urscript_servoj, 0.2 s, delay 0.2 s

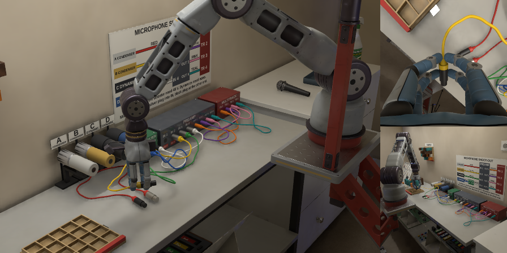R joints -50 50 93 0 37 87, 581 465 121, 0 0 -100, 80 -60 0, 1, tips 19 -9 146, 18 9 146, -18 14 146, -18 -15 146. Torso joints 549. Base. Camera -308 1360 866, 56 -72 -41, -79 -62 0
servoj([-0.8769, 0.8756, 1.6306, -0.0018, 0.6398, 1.5198])
rq_move(253)
set_thumb([0.019, -0.009, 0.146])
set_index([0.018, 0.009, 0.146])
set_middle([-0.018, 0.014, 0.146])
set_ring([-0.018, -0.015, 0.146])
set_torso([0.549])
set_base([0.000, 0.000, 0.0000])

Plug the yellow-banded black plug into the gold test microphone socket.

servoj([-0.7972, 0.8877, 1.6008, -0.0054, 0.6549, 0.5449])
rq_move(255)
set_thumb([0.019, 0.013, 0.135])
set_index([0.018, -0.024, 0.126])
set_middle([-0.018, -0.017, 0.129])
set_ring([-0.018, 0.015, 0.130])
